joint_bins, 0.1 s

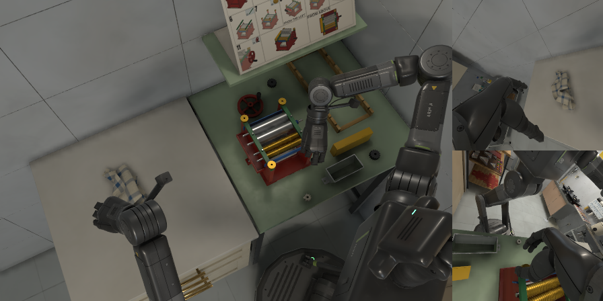R joints -22 104 7 118 133 -70 -96, 260 -328 151, -1 -2 -100, -39 92 -1, 40, tips 20 15 125, 24 70 125, 6 71 126, -10 40 66, -21 39 60. L joints 89 22 -47 75 49 -102 36, 595 151 388, 0 0 -100, -100 0 0, 96, tips 15 12 123, 21 -106 124, 4 -106 125, -13 -107 122, -28 -104 102. Torso joints 381. Base. Camera 241 254 1329, 22 -36 -91, -89 -45 -3

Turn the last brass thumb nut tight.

123 131 132 127 130 130 127 74 127 129 127 128 128 128 128 128 128 128 128 128 128 128 128 128 128 128 128 128 128 128 255 128 128 128 128 128 128 128 128 128 128 128 128 128 128 128 128 128 128 128
